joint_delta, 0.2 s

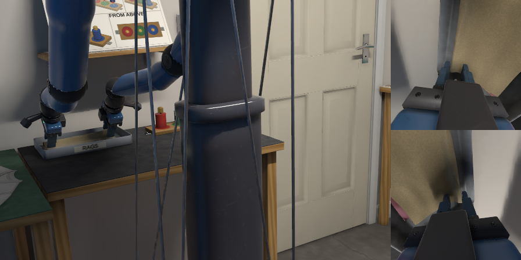R joints -19 39 38 -18 -42 -61, 746 -38 34, 62 -1 -79, 79 -1 62, 30. L joints -4 32 51 -3 -45 -85, 748 176 34, 62 -1 -79, -79 1 -62, 30. Torso joints 713. Base. Camera -940 496 474, 85 -45 -25, -48 -88 -5

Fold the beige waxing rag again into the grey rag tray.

R498465589515449480501 L499475567501458498501 B500500500
